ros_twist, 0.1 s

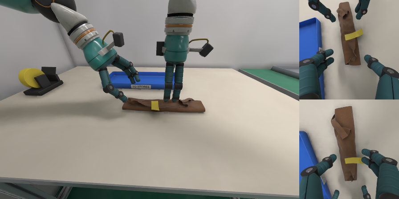R 459 100 71, 1 1 -100, -94 -33 -1, 62, tips 0 -40 146, 12 39 146, -12 39 147. L 415 222 75, 27 -46 -85, -96 -19 -21, 76, tips 0 47 146, 12 -46 146, -12 -46 147. Base. Head 26 34. Camera 186 38 223, 74 36 -56, 43 -90 0

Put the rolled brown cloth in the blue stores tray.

right_twist: {linear: {x: -0.004, y: 0.009, z: 0.009}, angular: {x: 0.00, y: 0.00, z: 0.00}}
right_gripper: {position: 0.062}
right_thumb: {thumb_x: 0.000, thumb_y: 0.000, thumb_z: 0.000}
right_index: {index_x: 0.000, index_y: 0.000, index_z: 0.000}
right_middle: {middle_x: 0.000, middle_y: 0.000, middle_z: 0.000}
left_twist: {linear: {x: -0.009, y: 0.043, z: -0.028}, angular: {x: -0.13, y: 0.48, z: 0.43}}
left_gripper: {position: 0.076}
left_thumb: {thumb_x: 0.000, thumb_y: 0.000, thumb_z: 0.000}
left_index: {index_x: 0.000, index_y: 0.000, index_z: 0.000}
left_middle: {middle_x: 0.000, middle_y: 0.000, middle_z: 0.000}
cmd_vel: {linear: {x: 0.000, y: 0.000}, angular: {z: 0.00}}
head: {pan: 0.00, tilt: 0.00}
